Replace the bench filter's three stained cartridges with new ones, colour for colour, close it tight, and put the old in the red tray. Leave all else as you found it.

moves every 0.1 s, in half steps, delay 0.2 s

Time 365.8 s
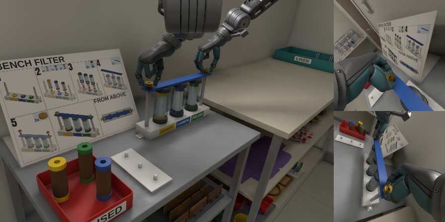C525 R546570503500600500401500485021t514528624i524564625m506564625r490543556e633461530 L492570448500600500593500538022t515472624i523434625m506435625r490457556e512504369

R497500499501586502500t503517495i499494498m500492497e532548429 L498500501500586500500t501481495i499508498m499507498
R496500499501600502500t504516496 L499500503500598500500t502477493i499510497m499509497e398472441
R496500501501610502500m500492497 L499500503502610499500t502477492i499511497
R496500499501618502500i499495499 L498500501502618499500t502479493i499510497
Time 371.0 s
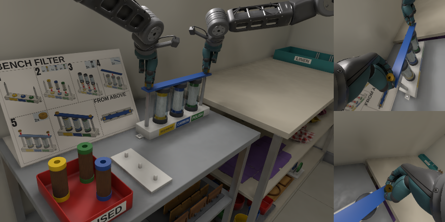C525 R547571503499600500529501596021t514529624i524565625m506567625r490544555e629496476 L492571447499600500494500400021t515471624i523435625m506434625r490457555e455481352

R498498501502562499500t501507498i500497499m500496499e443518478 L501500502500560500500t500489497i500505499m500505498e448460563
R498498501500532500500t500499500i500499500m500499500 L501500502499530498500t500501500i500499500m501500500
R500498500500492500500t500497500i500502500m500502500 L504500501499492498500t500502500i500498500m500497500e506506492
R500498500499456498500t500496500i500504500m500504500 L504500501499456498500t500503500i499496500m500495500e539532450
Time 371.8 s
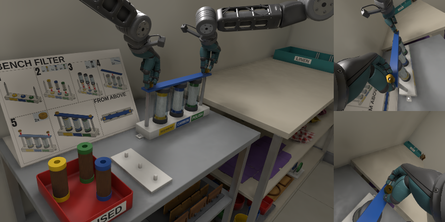C525 R547571503500600500546500589034t514523624i524571625m506573625r490543557e621500470 L492570447501600500476500403033t515477624i523429625m505428625r490458557e445476358

R500500500500396500500i500501500r500499504e568442601 L496500501499394503500m501500500r500501505e615562465
R502500499499386498500r500498504 L498500501498384501500
R501500502499382498500 L497498503501380502500r500501502e630564507
R498500501497382499500r500499502 L497500499499378503500
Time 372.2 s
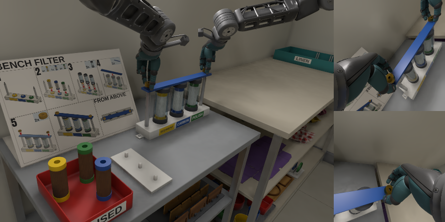C525 R546571503500600501481499598037t514521624i524573625m506574625r490541564e635491486 L492571447501600500541499409038t515480624i523427625m506427625r490459565e465487348

R500500500498384501500 L499500498499378503500e636554547
R501498502498390501500 L499500498498384501500
R500500500497398499500 L497498499498394501500
R498500501497406499500t501504500i500496500m500495500 L499500498498404501500t500495500i500504500m500504500e580524571
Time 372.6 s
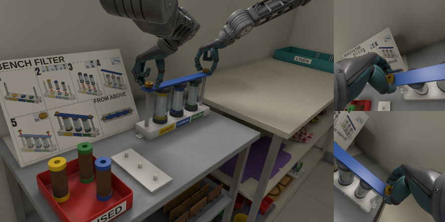C525 R546571503500600501415500553038t514521624i524573625m506574625r490540566e642476508 L492570448501600501595499468038t515480624i523427625m507427625r490460566e491499352

R497498503498418501500 L499500498498416501500
R498498505498430501500t500504500i500496500m500495500 L497500499499430503500t500496500i500504500m500504500
R499498503498452501500t500503500i500496500m500495500e463472545 L501500497498452501500t500496500i500504500m500504500
R498500505t500498500i500496500 L501500497498476501500i500504500m500504500
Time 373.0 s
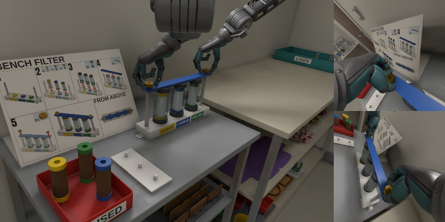C525 R546570502500600501400500492031t515524624i524570625m506569625r490540566e637464525 L491570448501600501595499531030t515476624i523430625m507430625r490460566e509504365

Rt500504499i500499499m500499499 L499500498t500501500i500499500m500499500
R497502499500500500500t501517496i499494498m500494497r500501498 Lt501489497i499504499m500504498r500500499
R498500501t503532489i498488496m500488494r500500497 Lt503474491i499512497m499511496r500500497
Rt504538484i498484495m499484493r500500497 Lt505462482i498520493m499519492
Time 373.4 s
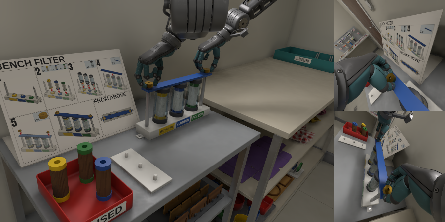C525 R546570503500600500403500477026t515525624i524566624m506565624r490540566e632461530 L491570448500600500589500546026t515474624i523433625m507433625r490460566e514504370

Rr500500497 Lt504464483m499517493r500500497
Ri498483494m500483492r500500497 Lt504466485m499515494r500500497
R494498500500514500500t503534485i498485495m501484493r500500497 L496498501500516500500t503469487i497518494m499513495r500500497e481502488
R493500498500538500500t502530488i498487496m500486495r500500497e527522467 L496498499500538500500t503473490i498515496m500511496r500500497
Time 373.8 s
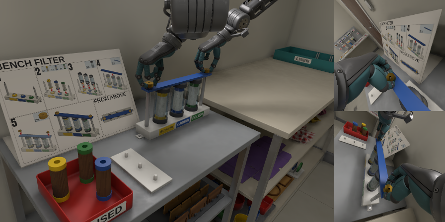C525 R547571503500600500403500477020t516529624i524564624m505564624r490541562e632461530 L492571448500600500589500546019t515470623i524434625m506436624r490460562e514504370

R495500498501558502500t501525491i498490497m499489496r500501497 L497500499500558500500t503477492i498512497m501509497r500499497
R493500498501574502500t502521493i498493498m499490497r500501497e539542435 L498500501500574500500t502481494i499510497m501507498
R494500500501586502500t502517495i499495499m500492498 L498500501502584499500t502485496i499508498m500505498r500499498
R494500502501598502500t503513496i499497499m500494498r500501499 L496500501502596499500t501490498i499506499m500503499r500499498e401474436
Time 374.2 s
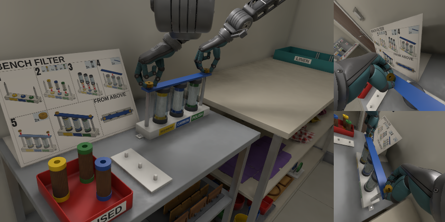C525 R547571503500600500400500505020t514528624i524563624m506564624r490541558e637464525 L492570448500600500598500519020t515471624i524434625m506436625r490459558e509504365

R496500501501610504500t503512497i500498499m500495498r500501499 L498500501502608499500t501491498i499505499m500502499
R496500501501618504500t503511498i500499500m499496499r500501499e497580389 L499500503502616499500t501492498r500499499
R496500501503620501500t504515497i500497500m499494498 L501500502502616499500t502491498i499504499r500498499
R496500501503620501500t505522493i499492498m499489496 L501500502502618499500t502489497i499506498m500503499e372438482
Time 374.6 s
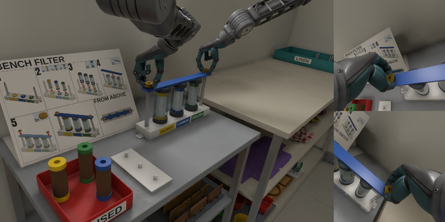C525 R547571503500600500426500567022t514527624i523563624m506564625r490542556e642475508 L491570448500600500587500451022t514472624i524434625m506435625r490458556e490499353

R496500501503622501500i499493498m500490496 L503500501502618499500t503486496i499507498m500505499
R498500501501616502500t505521494i499492498m500489496e428568386 L503500501502612499500t503484496i499508498m500506498
R498500501501604502500t504519495i499493498 L503500501501600497500t503482494i499510497m500507497
R498500501503594501500t504516496i499494498m500491497 L503500501499592498500t503483495
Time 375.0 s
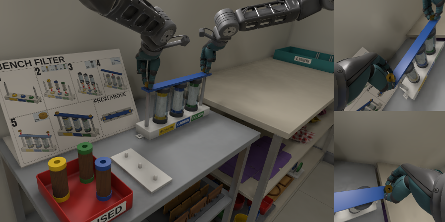C525 R547571503500600500500500600020t514528624i524563625m506565625r490543556e636491484 L491571447499600500523500403021t514471624i523434625m506435625r490456555e465487348

R498500501502586499500t504514497i499495499m500492498e421534433 L504500501499584498500i499509497m500506498
R498502501500580500500t503510497i499496499m500493498e426526458 L504500501502578499500t503486496i499508498m500505498e429450574
R498502501500556500500t501504499i500498499m500497499 L502500499502554499500t501494498i499503499m500502499
Rt500499500i500500499m500500499 Lt500501500i500499500m500499500
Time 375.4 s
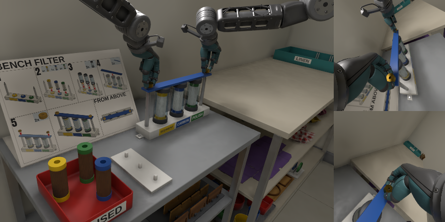C525 R547571503500600500558500581021t514529624i524564625m506565625r490543556e621500467 L491571447499600500462499408021t514471624i524434625m506436624r490456555e445475359

R499500498500486500500t500497500i500502500m500502500 L504500499497482499500t500502500i500497500m500497500
R499500498500450500500t500495500i500504500m500504500 L504500499497448499500t500504500i500495500m500495500e548538445
R504500499500426500500t500493500i500508501m500506500r500499504 L504502499499424498500t500506500i500494500m500493500r500502504e565546432
R501500502500416500500t501495500m500506499r500498506e572468572 L497500503500414500500m500494500r500501505
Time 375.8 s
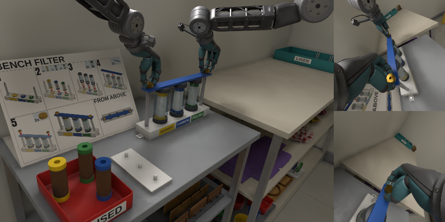C525 R547571503500600500565500576025t514526624i524566625m506568625r490543556e616502465 L492571447500600500455500411026t514474624i524432625m506434624r490456555e441472364

R501500502500410500500m500503500r500498507 L496500501500408500500r500501505
R500500500499400498500r500499505 L497500499500396500500m500499501r500501505e609562453
R500500500499390498500r500500504 L496500499501386502500r500501505
R501498502500384500500m501499500e556422620 L496500501499380503500r500501504e626566496
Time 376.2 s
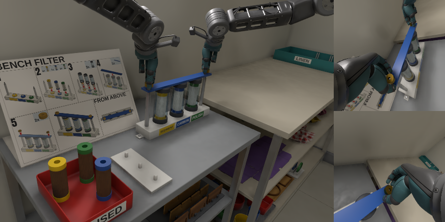C525 R546571503500600500510500599038t515521624i524573626m506574625r490540563e629496478 L492571448501600499512499401037t514479624i524427625m506427625r490458561e456482351

R501498502500382500500 L496500501499378503500
R501500502500382500500r500500501 L496500499499378503500r500501501e630558539
R500500500498384501500 L497500497499382503500e613550555
R500500500497394499500 L497498499499390503500
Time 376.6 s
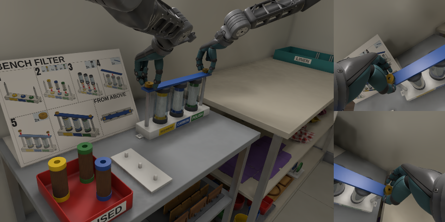C525 R546571503501600501435500576037t515520624i524573626m507573625r490541565e641482501 L492571448501600500581499441038t514480624i524427625m506427625r490459565e480495349

R497498503497402499500i500498500m500499500 L498498501499398503500t501499500i500501500m500502500e594528568
R496498501497414499500t500504500i500494500m500495500 L501500496498410501500t501496500i500504500m500505500
R498498505498426501500i500494500 L497500497498422501500i500504500m500505500
R497500503498440501500t500504500i500494500m500495500e458468555 L497500499498438501500t500496500i500504500m500505500
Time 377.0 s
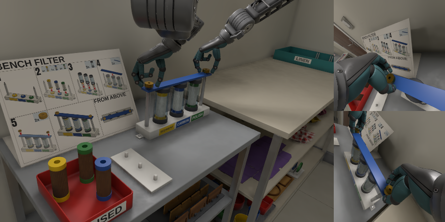C525 R546571502501600501401501512036t515521624i524572626m507572625r490540566e640468519 L492570448500600501599499511036t515479624i524428625m506428625r490460566e501503360

R497500503498464501500t500504500m500496500 L501500497498464501500t500497500i500504500m500504500
Rt500499500m499500500 L501500497t500497500i500504500
R497500499500498500500t500511497i499494498m499496498r500500499 L499500496498498501500t500496500
Rt502522493i498489496m499491496r500500497 Lt500492498i500503499m500504498
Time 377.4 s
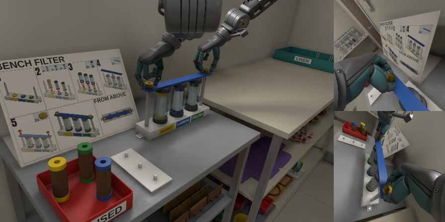C525 R546571503500600500403500477026t515524624i524565626m507566625r490540566e632461530 L491570448500600500589500545026t515475624i524433625m506434626r490460566e512504370

Rt503532488i498485494m500486494 Lt502478493i499510497m500511495r500500498
R496500499500514500500t504535485i497482493m500486494r500500497 L498500501500516500500t503472490i498513496m500514494r500500497
R496498499500538500500t504536485i497481493m500485494r500500497e528520467 L498500501500538500500r500500497
R496498499501558502500t504535486i497482494m499486495r500500497 L498500501502558499500t503473490i498514496m499514495r500500497
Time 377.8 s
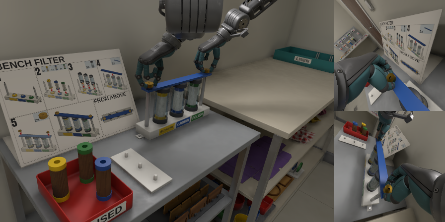C525 R546571503500600500403500478021t516527623i524562625m506563623r490540563e632461531 L492571448500600500589500545021t515472624i524435625m506436624r490460565e512504370

R496500499501572502500t504532488i497485495m499487495r500500497 L496500501502572499500t502474491m499512495r500500497e430488446
R496500501501582502500t504525492i498490497m499491497r500501497e535546426 L498500501502582499500t502476492i498512496m499511496r500500497
R496500501501594502500t504517496i499494498m500495498 L499500503501592502500t501482495i499509498m500508497r500500497
R497500503501606502500t504511498i499497499m500497499r500501497 L499500503501604502500t501487496i499506498m500505498r500499497
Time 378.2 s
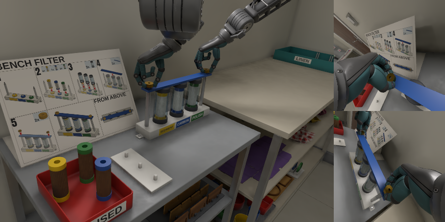C525 R546571502501600500402501519020t513527624i523561625m506563624r490541559e639467521 L491571447500600500600500504020t516472624i524436625m506437625r490460561e504503362

R496500501503616501500t504508498i499498499m500499499e499578390 L499500503502614499500t500490498i500505499m500504499e378454448
R498500501503620501500t504506499i499499500m500499500r500501499 L499500503501618497500t500493498i500504499m500503499r500499498
R499500503503622501500 L501500502501618497500t500491498m500504499r500499499
R501500502503622501500t503510498i500497499m500496499r500500501e443578376 L503500501502618499500r500499499e379434499
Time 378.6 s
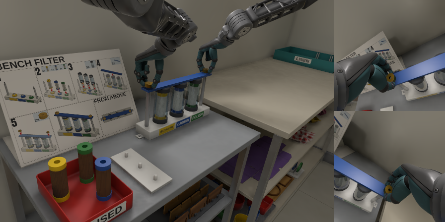C525 R546571503500600500440500580022t514526624i523561625m506564624r490542556e642479503 L491571447499600500577500436021t515473624i524435625m506437625r490459557e483496351

R502500499503616501500t503516496i499494498m500493497r500500501 L503500501502612499500t501487497i499506498m500506498r499498499
R502500499500604500500t503514496 L503502501502602499500i499507498
R502500499500594500500t503514496i499494498m500492497r500501499 L504502501499592498500t501486497i499508498m500507498
R501500497500586500500t502513497e423534434 L504500499499586498500
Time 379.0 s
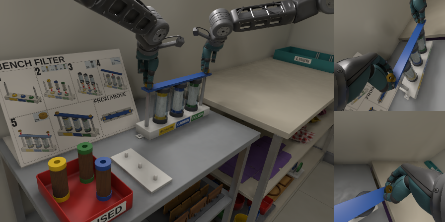C525 R546571503499600500516500599020t515528624i523561625m506565625r490542557e632494479 L491571448499600500507500400021t515473624i524435625m506437625r490457556e459484350

R501500497500580500500t502511497e428526458 L504500499499580498500t501488497i499506498m500506498e427448575
R501500497500558500500t501505499i500497499m500496499 L501502497499556498500t501494499i499502499m500502499
R499500496499530498500t500499500i500501500m500501500r500499501 L501502497499526498500t500501500i500499500m500499500
R499500496499488498500t500497500i500503500m500502500 L504502499499486498500t500503500i500498500m500497500e512510485
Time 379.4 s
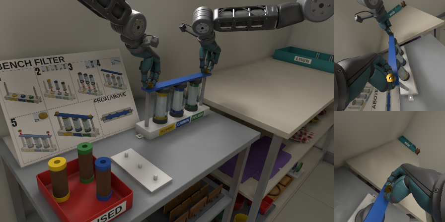C525 R547571503499600500567500574020t516528624i524562625m507565625r490543556e618501466 L491571448499600500451500413021t515473624i524436625m506437625r489457555e441473363

R501500496499452498500t500495500i499504500m500504500 L504502499500452500500t500504500i500496500m500495500e544536444
R505500496500426500500t500494500i500510500m500506500r500499503 L505502496500426500500t500507500i500493500m500491500r500502503e566548428
R502500499500416500500i500511500m500506500r500499505 L498498501500414500500t500504500m501492500r501503506
R500500500500412500500i500507500m500503500r500499505e571460581 L497498503500408500500m501496500r501503507
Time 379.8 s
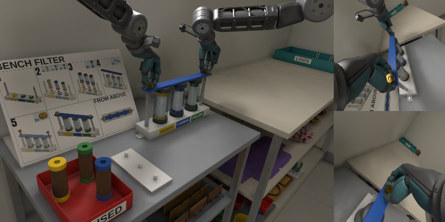C525 R547571503500600500556500583029t515524624i523566625m507570625r490542557e618501467 L492571447500600500465500406029t515477624i524432625m506432625r489457556e442473362

R500500500499402498500i500501500r500499505 L497500503500398500500r500501506
R501500502499390498500m500499500r500499504 L497498503501388502500r500500504e613564472
R501500502500384500500 L496498501501380502500r500500503
R500500500500382500500 L496498501499378503500e624564515
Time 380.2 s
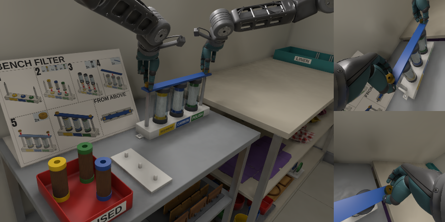C525 R546571503501600500493500600038t515521624i524574625m507574625r490540564e632494482 L492571448501600500529499404038t515480624i524427625m506427626r490460564e460484350

R500498500498382501500r500500501 L497500499499378503500
R501498502497384499500 L496500499499380503500e615552555
R501498502497392499500 L497500499498388501500
R498500501498400501500 L496498499499396503500e592530567
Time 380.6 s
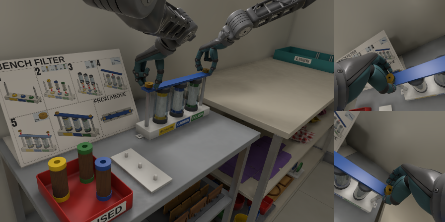C525 R546571503500600500422500562037t515521624i524574625m507573625r490540566e642478505 L492571448501600500590499457038t515480624i524427625m507427626r490460566e484497351

R498500501498412501500t500503500i500495500m500495500 L499498498498408501500t500495500i500504500m500506500
R498500505498424501500 L497498499498422501500
R496498506498438501500t500503501i500495500m500495500e456464560 L499500496498436501500t500495500i500504500m500506500
R498498505500462500500t500503501i500495500m500496500 L499500498498460501500t500496500i500504500m500504500
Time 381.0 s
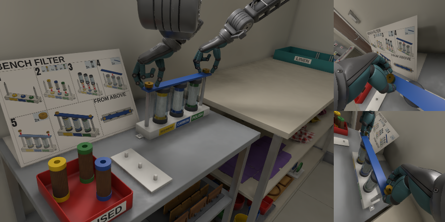C525 R546571502500600501400500500033t515522624i524571625m507570625r490540566e638466522 L491571448501600501597499523033t515477624i524429625m507430626r490460566e503503364

Rt499500500m500497500 L499500498t500499500i500499500m500501500
Rt500509498i499496499m500497499r500500499 L497500499t501488497i499505499m500506498r500500499
Rt501521493i499492497m499492496r500500497 Lt502475492i498511497m499513495r500500497
Rt503530489i498487495m499488494 Lt504466486i498516495m499516492
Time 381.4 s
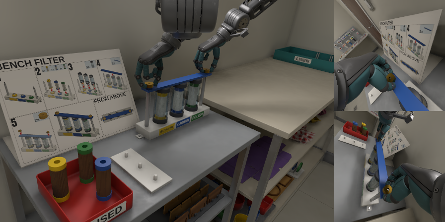C525 R546571503500600501403500477026t515524625i524565625m507565625r490540566e632461530 L491571448501600500589499546026t515474625i524432625m506434626r490460566e511504370

R495500498500512500500t503532487i498485495m499486494r500500497 L497500499501514502500t503469488i499513496m499515493r500500497
R495500498500536500500t503533486i498485494m500486494r500500497e525520470 L497500499501536502500t502470488i499513496m499516493r500500497
R493500498501556502500t503535485i498482494m500483493r500500497 L497498499500556500500t502473490i498512497m499515494
R494498500501572502500t504532487i498484495m499484494r500500497 L496498499500570500500t501476491i498510497m500512495r500500497e433490449
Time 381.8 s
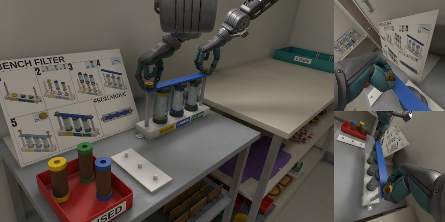C525 R546571502501600500402501482020t515528623i523563624m506564624r490540562e633462530 L492571448500600500592500540020t516471624i524436625m506436625r490460562e510504370

R494498500501582502500t504528489i498488496m499487495r500501497 L497500499500582500500t500481494i499507498m501510497
R494500502501592502500t505522493i498493498m499490497r500501497e528554418 L497500499501592502500t499486496i500505498m501507497r500499497
R494500502501604504500t505516496i499496499m500493498 L498500501502604499500t499488497i500503499m500506498
R496500501501616504500t505511498i499498500m500495499r500501498e500576392 L498500501502614499500t499490497m500505498r500499498e378452448
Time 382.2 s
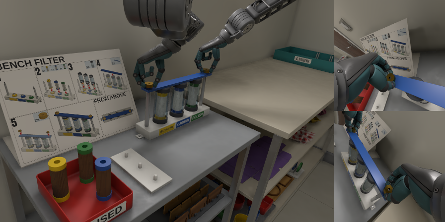C525 R546571503501600500405501532020t513527624i524562624m506564624r490541558e640469518 L492571448500600500600500491021t516472624i523435625m506436625r490460559e498502360

R496500501501622504500t504509498i500499499m500497499 L498500501502618499500m500506498r500499499
R496500501503622501500t504506499i500499500m500498499r500502499 L498500501502620499500t500487496i499504499m500508497r500499499
R498500501502620499500t503507499m500497499r500501500e442580374 L500500500502620499500t501481495i499506499m499509497r500498499e377432495
R498500501502616499500t503510498i499497499m499495498r500500501 L500500500502616499500t501476492i499509497m499512495
